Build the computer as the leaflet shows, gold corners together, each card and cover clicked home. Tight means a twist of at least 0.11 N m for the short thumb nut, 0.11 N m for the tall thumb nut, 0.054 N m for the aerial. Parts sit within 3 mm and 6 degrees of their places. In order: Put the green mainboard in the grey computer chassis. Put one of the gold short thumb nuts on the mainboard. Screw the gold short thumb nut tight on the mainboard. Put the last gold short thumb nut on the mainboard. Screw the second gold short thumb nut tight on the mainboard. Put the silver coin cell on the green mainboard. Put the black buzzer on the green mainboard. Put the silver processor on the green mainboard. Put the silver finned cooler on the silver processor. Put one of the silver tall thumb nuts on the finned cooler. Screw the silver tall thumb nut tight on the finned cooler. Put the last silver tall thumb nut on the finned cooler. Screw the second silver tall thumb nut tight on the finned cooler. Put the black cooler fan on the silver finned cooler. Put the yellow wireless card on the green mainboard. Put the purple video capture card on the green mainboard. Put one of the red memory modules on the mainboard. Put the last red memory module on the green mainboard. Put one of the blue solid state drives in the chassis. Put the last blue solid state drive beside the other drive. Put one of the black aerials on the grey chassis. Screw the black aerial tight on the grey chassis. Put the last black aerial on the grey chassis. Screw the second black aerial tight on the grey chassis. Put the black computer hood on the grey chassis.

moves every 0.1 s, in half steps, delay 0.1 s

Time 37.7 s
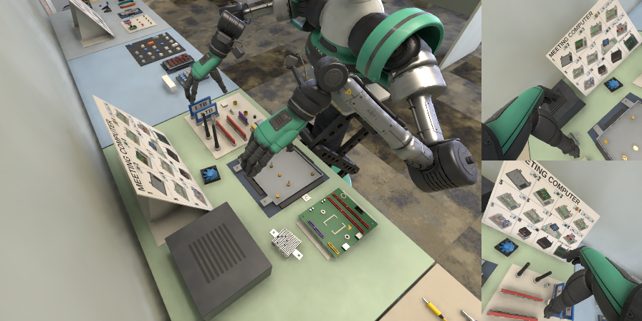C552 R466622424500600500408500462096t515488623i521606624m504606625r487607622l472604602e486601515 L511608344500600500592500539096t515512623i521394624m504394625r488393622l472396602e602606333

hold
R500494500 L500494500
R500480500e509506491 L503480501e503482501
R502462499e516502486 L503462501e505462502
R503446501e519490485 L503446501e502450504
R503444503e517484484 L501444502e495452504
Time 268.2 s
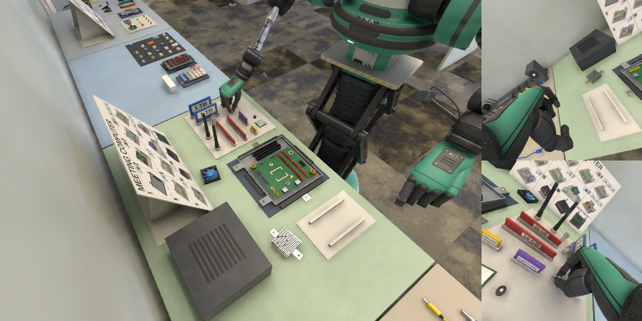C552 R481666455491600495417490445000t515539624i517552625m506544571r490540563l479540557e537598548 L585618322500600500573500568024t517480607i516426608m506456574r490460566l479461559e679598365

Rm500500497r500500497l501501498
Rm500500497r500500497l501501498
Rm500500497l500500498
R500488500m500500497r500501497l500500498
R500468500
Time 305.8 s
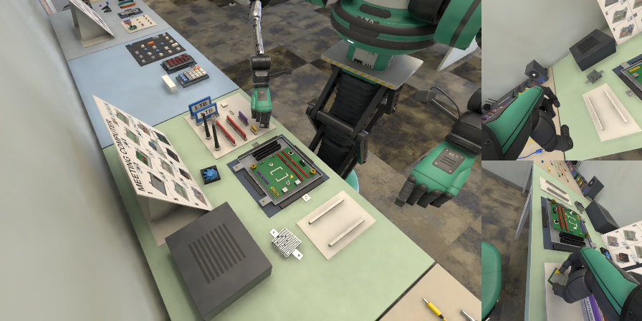C552 R515667436499600500502500400012t516528624i515566625m507544571r490541563l479540557e512586538 L585618322500600500573500568024t517480607i516426608m506456574r490460566l479461559e679598365

R500500500500500500500
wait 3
R500500500
hold
hold
R500500500
hold
hold
Rt499498500i500501500m500500502r500499501l500500501
Rt499495500i500503500r500500502l500500502
Ri500504501r500499503l500499502
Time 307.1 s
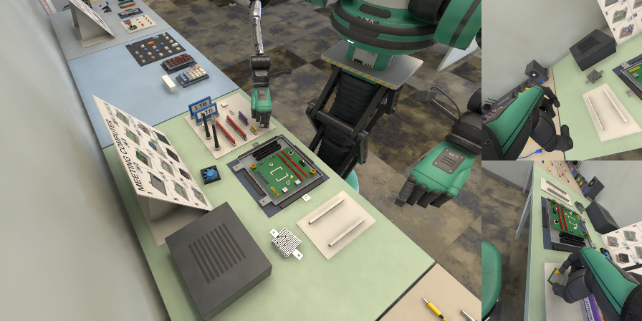C552 R515667436499600500502500400012t515528624i515567625m507544571r490540563l479540557e512586538 L585618322500600500573500568024t517480607i516426608m506456574r490460566l479461559e679598365

Ri500504501m499500502l500500501
Rl500500501
hold
Ri500499500m500500501
Ri500499500
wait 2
R500492500
R500480500
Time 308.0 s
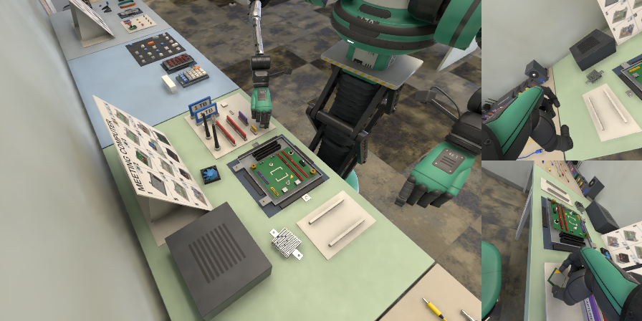C552 R515667436499600500502500400018t515524624i515570626m506544574r490540566l478539560e512586538 L585618322500600500573500568024t517480607i516426608m506456574r490460566l479461559e679598365

R500480500
R500488500
hold
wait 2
Rt500498500i499502500
Rt500490502i499512502
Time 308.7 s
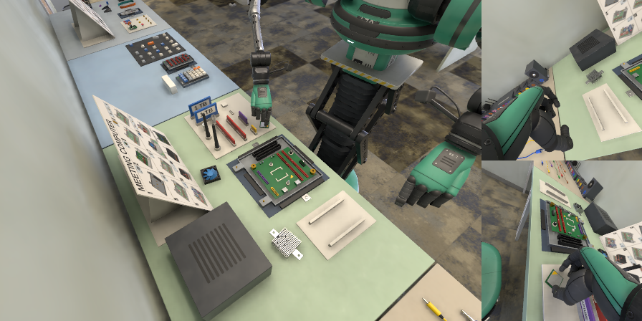C552 R515664436499600500502500400018t515524624i515570626m506544574r490540566l478539560e511584538 L585618322500600500573500568024t517480607i516426608m506456574r490460566l479461559e679598365

Rt500478502i499524501
Rt500470499i500529498
Rt501474497i501522496
Ri501512497
hold
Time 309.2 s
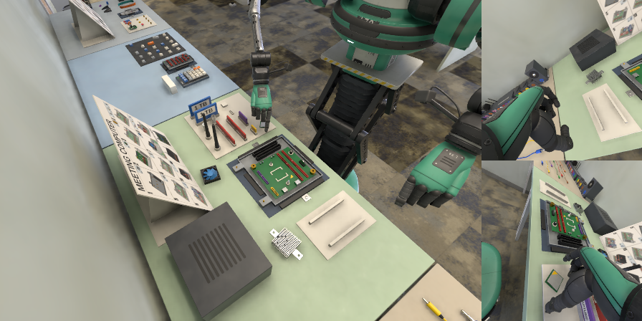C552 R515664436499600500502500400067t515491624i515603624m506544574r490540566l478539560e511584538 L585618322500600500573500568024t517480607i516426608m506456574r490460566l479461559e679598365

hold
R501498502t500501500
R500480500t500506502i500494502
R500464500500502500500t500511502i500489502
R500468500500510500500t500514500i500488501
R500482500499522498500t500511498i500489497
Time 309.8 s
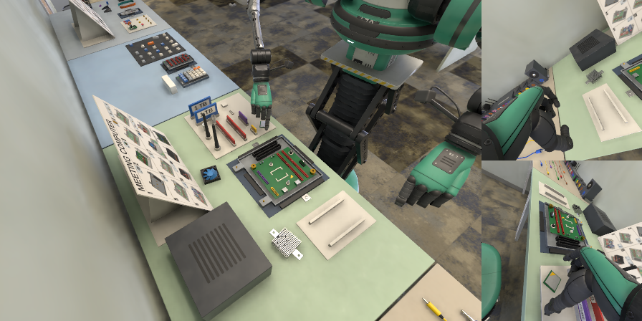C552 R515660436499600500502500400063t515493625i515600626m506544574r490540566l478539560e511581539 L585618322500600500573500568024t517480607i516426608m506456574r490460566l479461559e679598365

R500494500499530498500t500508494i500490491
R498500501500534500500t499509489i500488484
R499502498500536500500t501511484i501490485
R499502498500538500500t500505491i500497493
R499502498500538500500t500504493i500499497
